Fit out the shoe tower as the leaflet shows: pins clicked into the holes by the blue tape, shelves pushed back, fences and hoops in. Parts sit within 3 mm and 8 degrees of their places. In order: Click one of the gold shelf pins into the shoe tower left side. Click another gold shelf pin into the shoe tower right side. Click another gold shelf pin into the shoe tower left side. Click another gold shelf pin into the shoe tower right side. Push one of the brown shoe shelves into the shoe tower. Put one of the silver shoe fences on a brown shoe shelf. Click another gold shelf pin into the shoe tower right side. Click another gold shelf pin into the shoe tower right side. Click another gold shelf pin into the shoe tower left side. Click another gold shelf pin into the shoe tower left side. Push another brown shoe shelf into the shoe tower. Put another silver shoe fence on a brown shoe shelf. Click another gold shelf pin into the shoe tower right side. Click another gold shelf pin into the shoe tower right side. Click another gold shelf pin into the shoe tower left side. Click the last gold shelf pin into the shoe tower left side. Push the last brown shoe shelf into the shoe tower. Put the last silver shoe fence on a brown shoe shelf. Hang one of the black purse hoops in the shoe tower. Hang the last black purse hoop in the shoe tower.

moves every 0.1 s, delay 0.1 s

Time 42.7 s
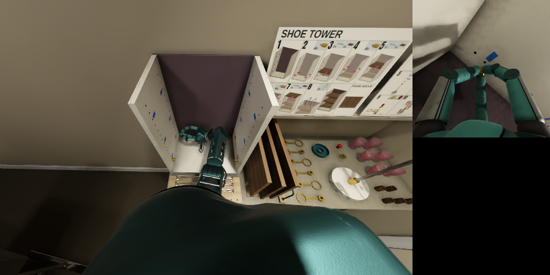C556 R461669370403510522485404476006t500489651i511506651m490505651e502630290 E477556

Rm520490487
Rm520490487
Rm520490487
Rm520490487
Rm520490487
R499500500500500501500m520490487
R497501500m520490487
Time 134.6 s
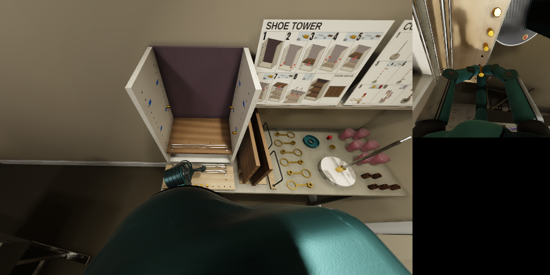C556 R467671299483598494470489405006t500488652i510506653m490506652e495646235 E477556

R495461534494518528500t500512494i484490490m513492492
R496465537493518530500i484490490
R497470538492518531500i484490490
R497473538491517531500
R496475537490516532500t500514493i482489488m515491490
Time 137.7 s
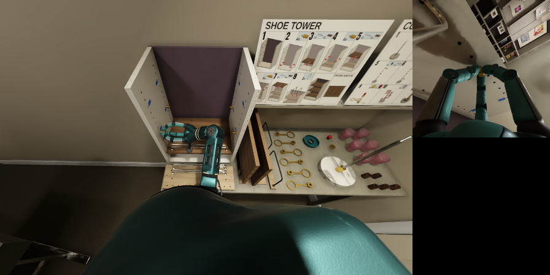C556 R448629344401490502508410458006t500488652i510506653m490506652e497640273 E477556

Rt500517490i479485484m519489487
Ri479485484
R496500500t501520488i475483480m523487483
R491500499t501529480i465478466m533481470
R486500498t501531478i463477463m535480467
R482500497i463477463
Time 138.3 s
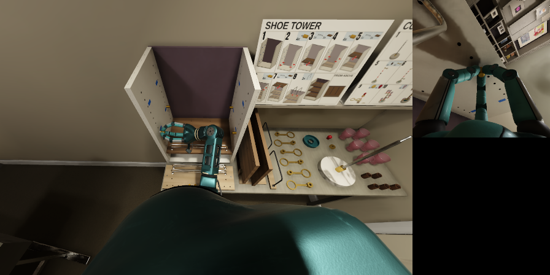C556 R447629344401490503508410458005t500489652i509505652m491505651e496640273 E477556

R480500497i463477463
R482500497
R483500497
R491500498
R499499499
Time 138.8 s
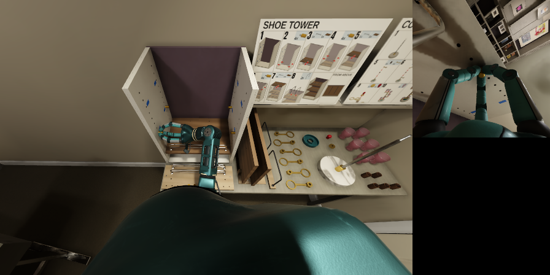C556 R445629344401489503508410458004t500490651i509505652m491505651e494640272 E477556

R500499499
R499500499
R499500499
R499499499
R499500500t500524485i469482475m528484477
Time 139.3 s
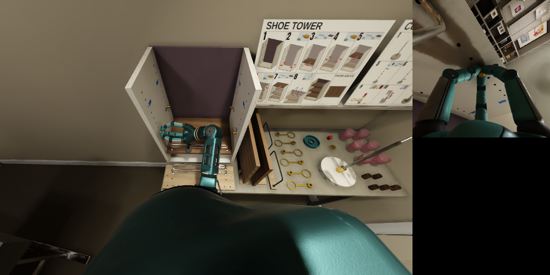C556 R447629344401490503508410458004t500489651i509505652m491505651e497640273 E477556

R500499500t500509496i488493494m511494494
R502499500t500499500i499500500m500500501
R509499500t500499500i501500500m499501500
R516500500t500499499i501501499m499501499
R521500500500501498500t500499499i501501499m499501499
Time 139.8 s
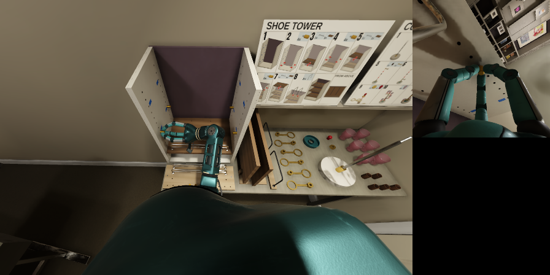C556 R450629344401490502508410458010t500486653i512507654m489506652e498640273 E477556

R522499500500502496500t500498499i502501499m498501500
R519500503500505490500t500497500i504502500m497502501
R516503510500508483500t500497501m497502501
R519507523501510474500
R526513535502512469500m498501501
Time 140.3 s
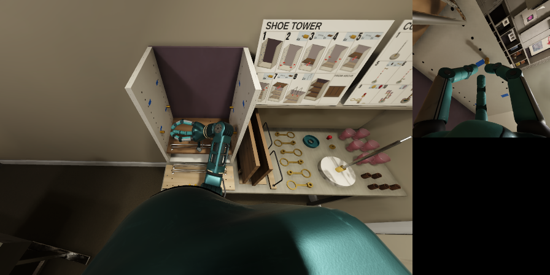C556 R460631347401510512486410458016t500483652i515508652m486508652e501639275 E477556

R532520542504513469500
R533528542507512472500
R530533536508512477500
R524533529508512482500
R518528520506510488500
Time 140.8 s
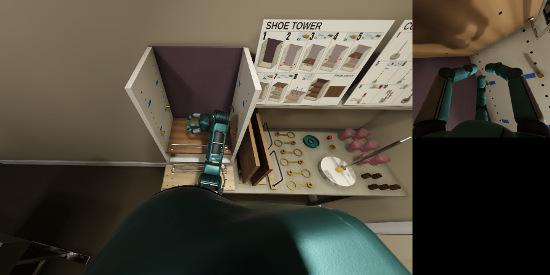C556 R477645368423552536437434459018t500483652i515509652m485509652e500634284 E477556

R512519513504507492500
R506511506502504496500
R501504502501502499500
R500501500
hold
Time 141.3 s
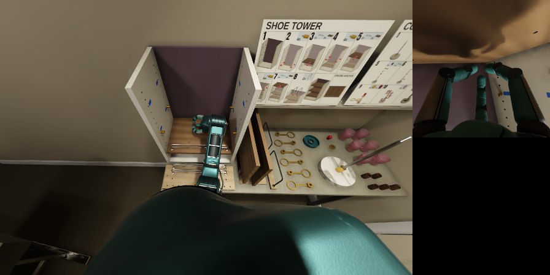C556 R482652374432557545427443462018t500483652i515509652m485509652e499636281 E477556

hold
hold
R500498500
R500494500e500494500
R499488500e500487499
R499482500e500481499
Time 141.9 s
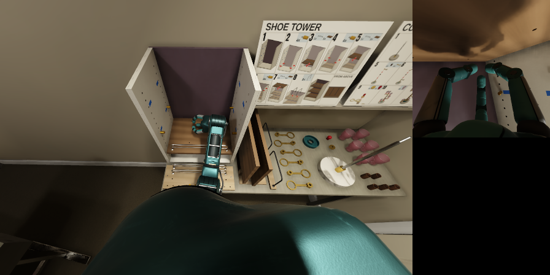C556 R482652374432557545427443462018t500483652i515509652m485509652e499636281 E477556

R500477499e500479500
R500473500e500478502
R500475500e500479502
R500479500e500480500
R500481500e500480500
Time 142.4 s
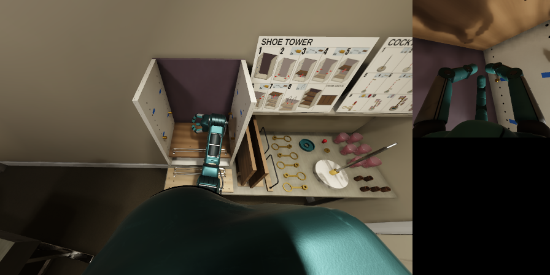C556 R482650374432557545427443462018t500483652i515509652m485509652e499636282 E477556

R500480500e500480500
R500481500e500480500
R500481500e500480499
R500481500e500480499
R500479500e500480500
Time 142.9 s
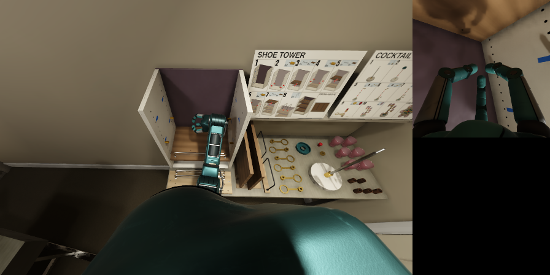C556 R482651374432557545427443462018t500483652i515509652m485509652e499636282 E477556

R500480500e500480500
R500480500e500480500
R500481500e500480499
R500481500e500480499
R500484500e500481498
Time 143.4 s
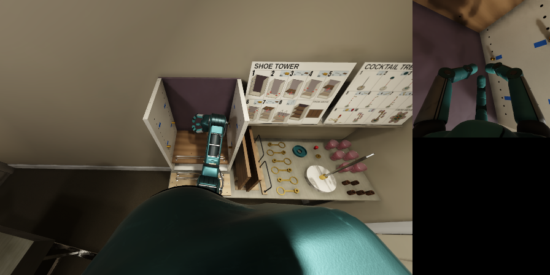C556 R482651374432557545427443462018t500483652i515509652m485509652e499636282 E477556

R500490500e500486497
R500496500
hold
hold
hold
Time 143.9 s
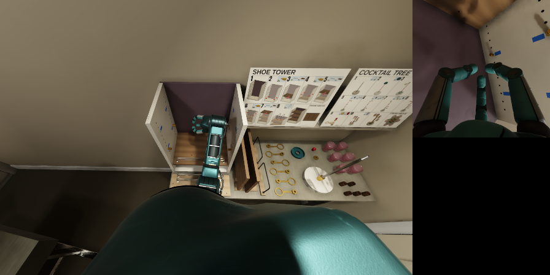C556 R482652374432557545427443462018t500483652i515509652m485509652e499636281 E477556

hold
B499500500
B491500500
B478500500
B464500500
B452500500
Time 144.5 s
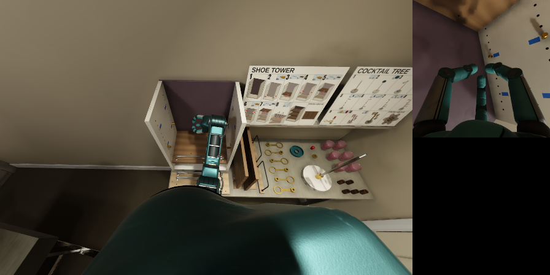C556 R483653373432558545427443463018t500483652i515509652m485509652e499635281 E477556

B444500500
B440500500
B441500500
B446500500
B454500500
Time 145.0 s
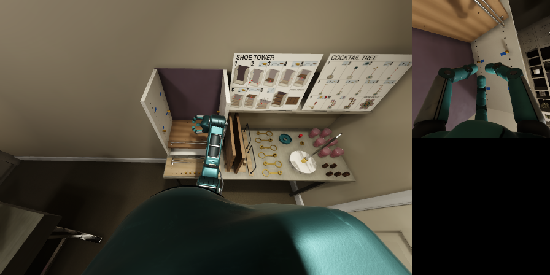C556 R482652374432557545427443462018t500483652i515509652m485509652e497636285 E477556

B465500500
B479500500
hold
hold
hold
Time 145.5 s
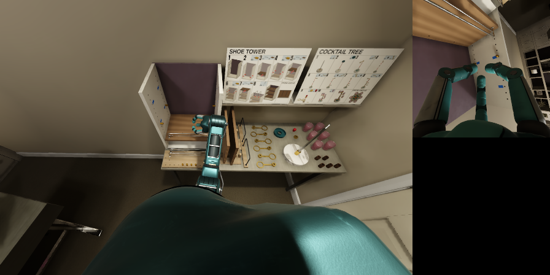C556 R482652374432557546427443462018t500483652i515509652m485509652e498636283 E477556

hold
hold
hold
hold
hold
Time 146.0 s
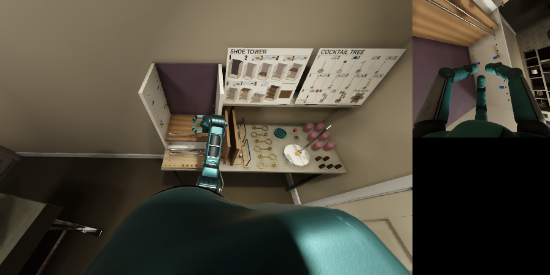C556 R482652374432557545427443462018t500483652i515509652m485509652e499636282 E477556

hold
R508496498499501498500t500496500i503502500m496502500
R519490494499502495500t500490500i508505500m492505500
R531482490498503491500t500489500i510506500m490506500
R541477487496504489500
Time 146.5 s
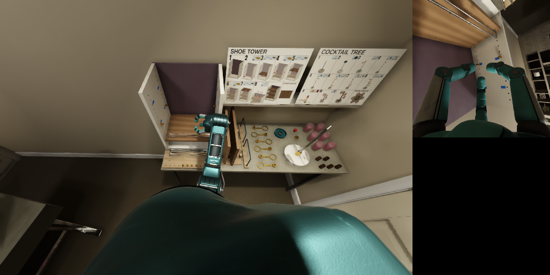C556 R488650372436561546423446464029t500476652i520511652m481511652e500635282 E477556

R548474487495506487500
R552472488495507486500
R554471492495507485500
R553473497496507485500
R547477505496508486500
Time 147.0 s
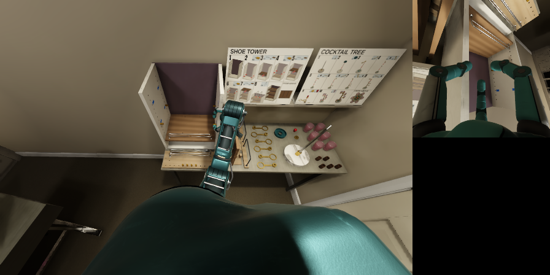C556 R515635366459579546409466478042t500471652i526515653m475515652e507630289 E477556

R540483514497508488500
R532491524498507489500
R528499529499507490500
R522510530499506491500
R517522528499505492500
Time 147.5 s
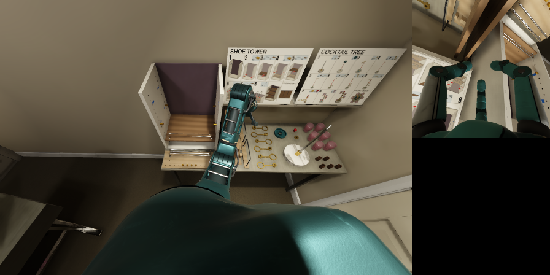C556 R536630377483587547402484492042t500471652i526515653m475515653e512620299 E477556

R513536524500504494500
R510547520501504495500
R506553514
R502553508500501498500
R500545503
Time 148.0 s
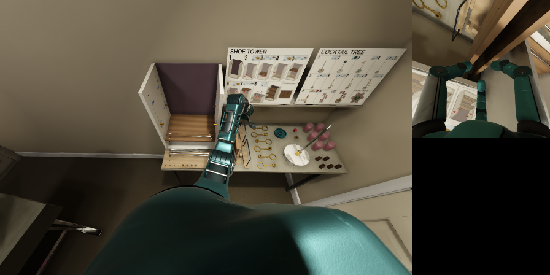C556 R542652387493588546400493498042t500471652i526515653m475515653e510619301 E477556

R499536501
R499530500
R499529500
R500529500
R500528499
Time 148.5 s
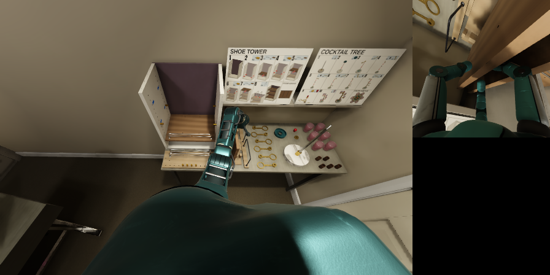C556 R542671388494588546400494498042t500471652i526515653m475515653e509622298 E477556

R500525499
R500520499
R500511500
hold
hold
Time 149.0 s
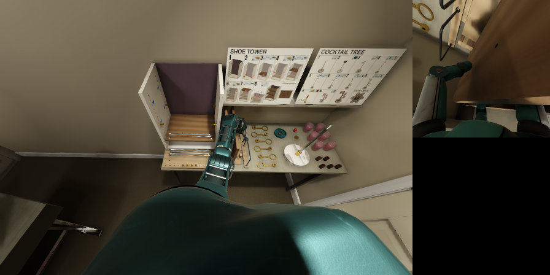C556 R542681388494588546400494498042t500471652i526515653m475515653e509622298 E477556

hold
R500500498t500505500i496497500m504497500
R500499496
Rt500505500i496497500m504497500
Rt500505500i495497500m505497500
Rt500505500
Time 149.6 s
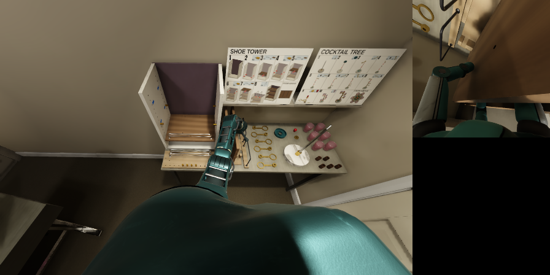C556 R542681387494588546400494498033t500476652i522513653m478513653e509623297 E477556

Rt500505500i495497500m505497500
Rt500501500i495497500m505497500
Ri495497500m502499500
Ri495497499m500500499
Ri494497499
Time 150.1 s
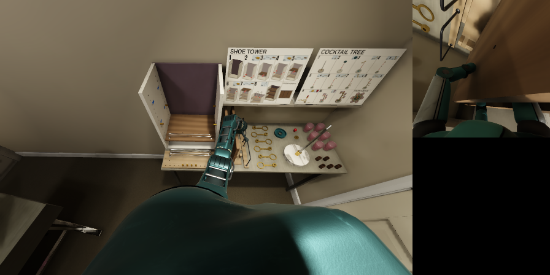C556 R542681387494588546400494498023t500479653i516509653m483510653e509623297 E477556

Ri494497499
Rt500501499i494497499
Ri494496499
Ri493496499
Ri493496499
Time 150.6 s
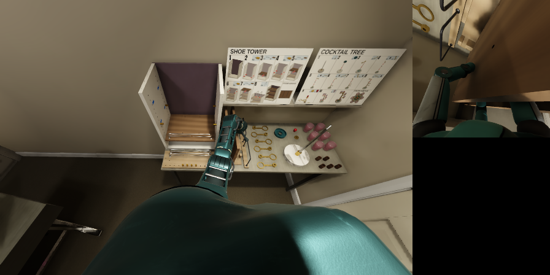C556 R542681387494588546400494498021t500477653i512507654m483510652e509623297 E477556

Rt500501499i493496498
Rt500508497i489494494m507496497
Rt500522490i474485480m523487486
R500498500t500533481i463478463m535480472
R500491500t500536477i461477458m531482472
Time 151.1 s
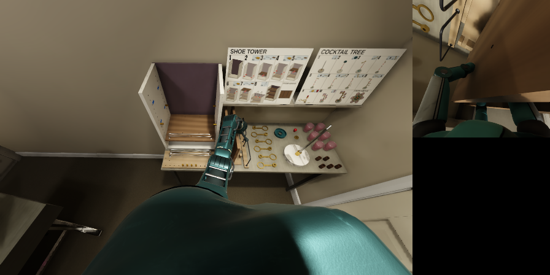C556 R542681387494588546400494498009t500477653i506504652m493504647e509623297 E477556

R500482499t500537476i465479463m525485478
R500473497m524486479
R500470490501500500500i466479464
R499478481
R499488475i466479464m523485479
